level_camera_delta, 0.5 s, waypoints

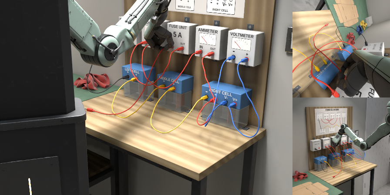R 84 333 1536, 58 79 17, -69 37 62, 0, tips 24 47 127, 26 60 128, 8 54 76, -14 51 68. Base. Camera 592, 0 33 94, 100 0 0

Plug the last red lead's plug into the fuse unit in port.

R503503504t502521488i504482488m500500502r500499500 B500500500
